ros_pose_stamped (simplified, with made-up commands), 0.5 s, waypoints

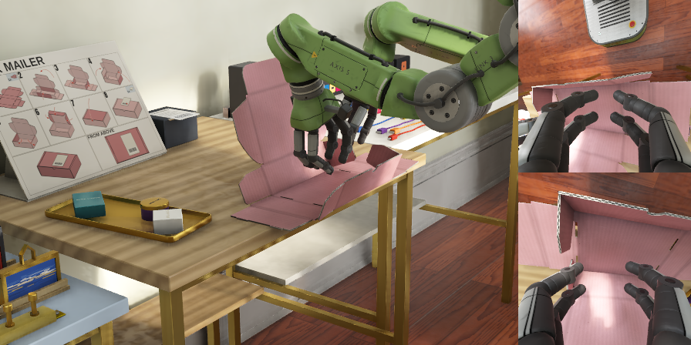R 500 -42 876, 31 9 -95, -23 97 2, 60, tips 19 -38 147, 18 38 147, -18 38 147, -18 -38 147. L 435 119 879, -4 -36 -93, 16 92 -36, 20, tips 18 19 146, 18 -17 145, -18 -17 145, -18 17 145. Base. Camera -415 1338 1316, 61 -73 -29, -77 -64 -3
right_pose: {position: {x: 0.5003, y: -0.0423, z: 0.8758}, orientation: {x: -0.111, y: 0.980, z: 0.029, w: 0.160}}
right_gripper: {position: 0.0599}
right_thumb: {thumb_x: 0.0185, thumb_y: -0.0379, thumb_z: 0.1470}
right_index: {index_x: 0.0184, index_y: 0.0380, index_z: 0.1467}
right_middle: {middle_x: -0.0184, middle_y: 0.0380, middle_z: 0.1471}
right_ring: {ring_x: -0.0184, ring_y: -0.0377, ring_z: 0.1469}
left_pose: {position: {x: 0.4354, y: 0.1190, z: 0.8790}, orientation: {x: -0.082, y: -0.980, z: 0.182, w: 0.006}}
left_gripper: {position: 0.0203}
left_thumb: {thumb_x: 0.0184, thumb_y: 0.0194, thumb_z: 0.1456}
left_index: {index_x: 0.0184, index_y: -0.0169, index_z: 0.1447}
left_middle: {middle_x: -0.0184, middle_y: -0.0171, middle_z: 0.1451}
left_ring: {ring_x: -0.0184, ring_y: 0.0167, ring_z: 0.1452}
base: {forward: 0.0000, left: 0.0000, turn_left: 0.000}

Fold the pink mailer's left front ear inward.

right_pose: {position: {x: 0.5406, y: -0.0321, z: 0.8028}, orientation: {x: -0.112, y: 0.976, z: 0.020, w: 0.186}}
right_gripper: {position: 0.0604}
right_thumb: {thumb_x: 0.0185, thumb_y: -0.0382, thumb_z: 0.1470}
right_index: {index_x: 0.0184, index_y: 0.0383, index_z: 0.1467}
right_middle: {middle_x: -0.0184, middle_y: 0.0383, middle_z: 0.1471}
right_ring: {ring_x: -0.0184, ring_y: -0.0381, ring_z: 0.1469}
left_pose: {position: {x: 0.3635, y: 0.1684, z: 0.8680}, orientation: {x: -0.095, y: -0.917, z: 0.378, w: 0.083}}
left_gripper: {position: 0.0120}
left_thumb: {thumb_x: 0.0184, thumb_y: 0.0144, thumb_z: 0.1467}
left_index: {index_x: 0.0184, index_y: -0.0137, index_z: 0.1462}
left_middle: {middle_x: -0.0184, middle_y: -0.0135, middle_z: 0.1466}
left_ring: {ring_x: -0.0184, ring_y: 0.0141, ring_z: 0.1467}
